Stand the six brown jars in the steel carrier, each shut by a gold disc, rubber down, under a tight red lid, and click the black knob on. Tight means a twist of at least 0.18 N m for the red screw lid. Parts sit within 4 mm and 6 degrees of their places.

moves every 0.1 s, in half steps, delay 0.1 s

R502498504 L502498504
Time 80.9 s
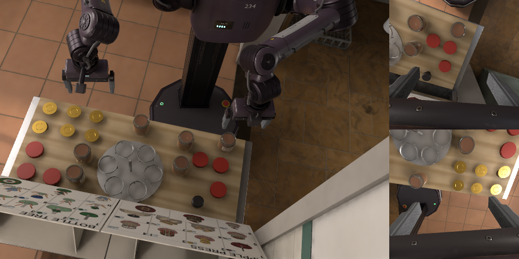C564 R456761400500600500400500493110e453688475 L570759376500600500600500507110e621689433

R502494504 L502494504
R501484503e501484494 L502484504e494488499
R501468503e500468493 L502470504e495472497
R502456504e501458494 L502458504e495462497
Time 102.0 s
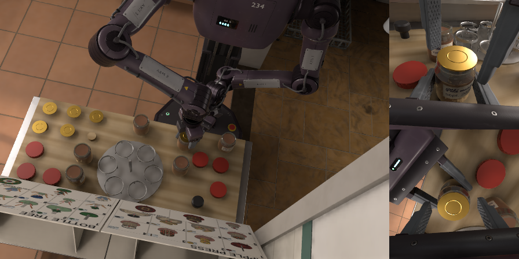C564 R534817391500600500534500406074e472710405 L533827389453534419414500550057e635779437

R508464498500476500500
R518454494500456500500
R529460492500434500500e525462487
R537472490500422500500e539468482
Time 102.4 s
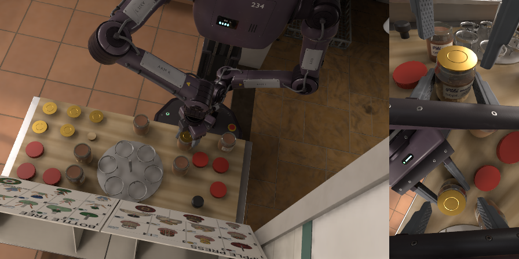C564 R536811390500600500551500414074e473705404 L533827389453534419414500550057e635779437

R541482488500418500500e545472481
R543492484500418500500e552478481
R540504480500418500500
R532516480500418500500
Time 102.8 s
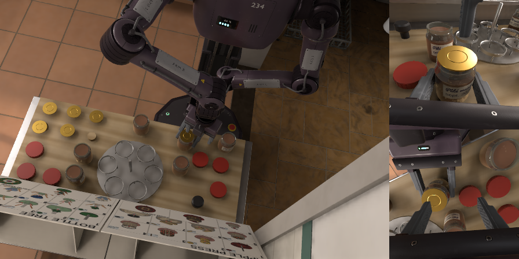C564 R544807387500600500591500459074e483699400 L533827389453534419414500550057e635779437

R524526477498418499500
R514534478498418499500
R505538480500416500500e537502490
R500540481500416500500e536498492
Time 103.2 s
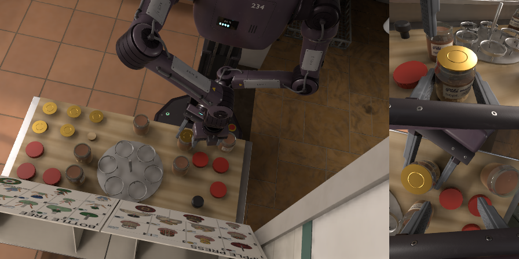C564 R550812382500600500598500520074e492698397 L533827389453534419414500550057e635780437

R495540481498418499500e525510494
R491540480498418499500e509526496
R488538481500418500500e492542497
R491530488500436500500e487544499
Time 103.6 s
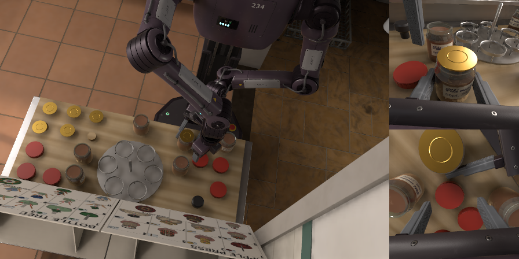C564 R549822377500600500567500574074e498701396 L533827389453534419414500550057e635780437

R495514497500470500500
hold
hold
R501498503498500499500
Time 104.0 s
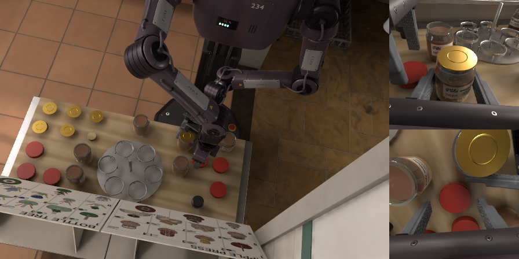C564 R548826375500600500543500590074e496706396 L533827389453534419414500550057e635780437

hold
hold
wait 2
R498500503
hold
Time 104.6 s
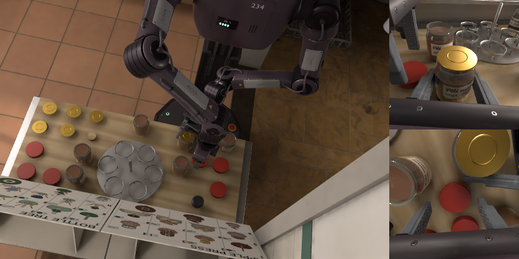C564 R548826375500600500543500590074e496706396 L533827389453534419414500550057e635780437

R499500502
hold
hold
R502518504
R504536505e504538500
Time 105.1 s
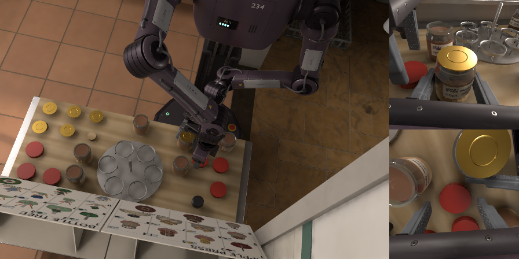C564 R547826375500600500543500590074e496706396 L533827389453534419414500550057e635780437

R502538504e504544500
R501528503e498534503
R501514503500500500500
hold
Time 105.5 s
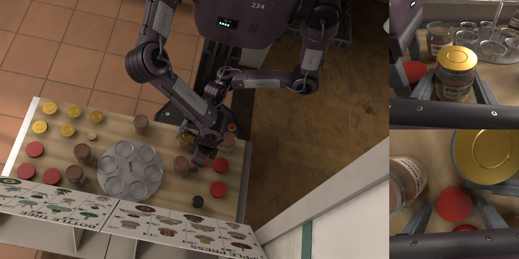C564 R548833376500600500543500590074e496714396 L533827389453534419414500550057e635779437

hold
hold
R499498502500500500471
hold
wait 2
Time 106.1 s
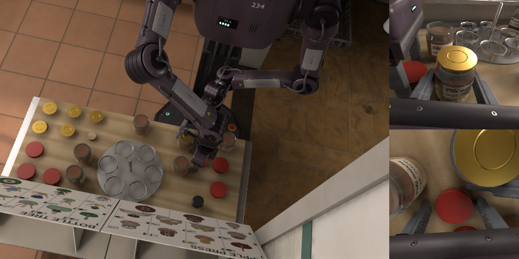C564 R548834376500600500543500590074e496714396 L533827389453534419414500550057e635779437

hold
hold
hold
hold
R501484503500494500500e496498500
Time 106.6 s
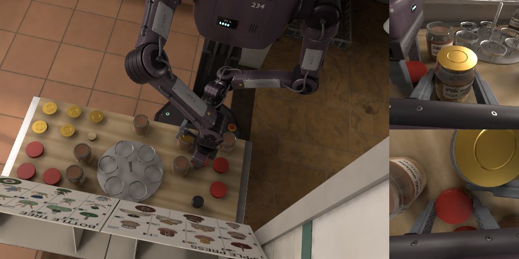C564 R548834376500600500543500590058e496714396 L533827389453534419414500550057e635779437

R500456504500482500500e483486501
R497432505500464500500e477462502
R493416507500444500500e482434503
R489412514500432500500
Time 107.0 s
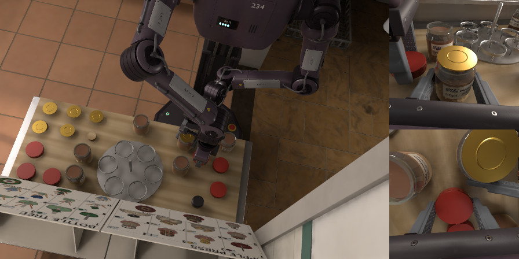C564 R547825376500600500529500596058e493710397 L533827389453534419414500550057e635779437

R485414521500428500500
R474428534502428501500
R459454547502428501500
R452488555500430500500
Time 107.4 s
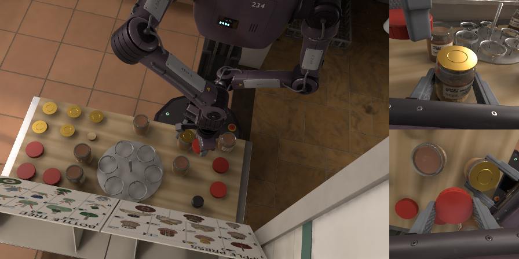C564 R544808380500600500476500597058e488693399 L533827389453534419414500550057e635779437

R454522556500432500500
R465532542500448500500e481508507
R485518521500476500500e486516503
Re497506501
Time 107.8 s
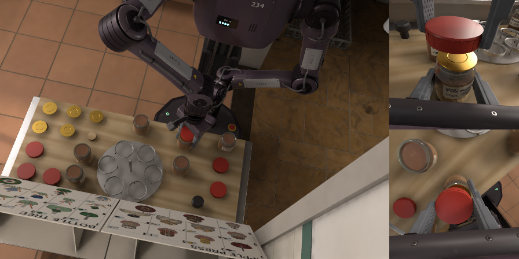C564 R534810391500600500434500575058e481689403 L533827390453534419414500550057e635779437

hold
hold
R502514501e492524497
R501530498e489544495
